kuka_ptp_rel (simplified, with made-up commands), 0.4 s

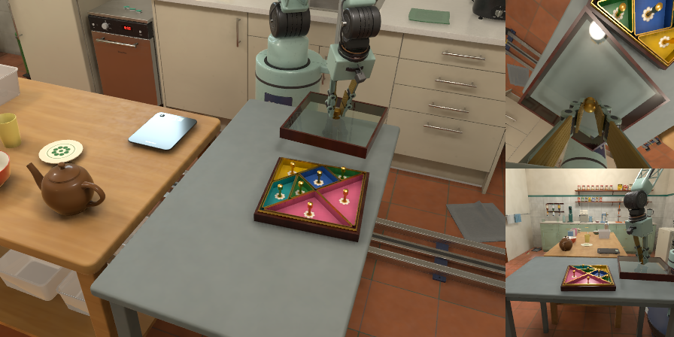R joints -35 27 119 2 51 3, 461 313 134, -26 -15 -95, 51 -86 -1, 27. Torso joints 52. Camera 1854 556 892, -75 -29 -59, -37 93 1

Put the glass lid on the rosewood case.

PTP_REL {A1 3.41, A2 4.19, A3 -11.08, A4 -2.26, A5 6.99, A6 -4.23}
GRIP(0.9)
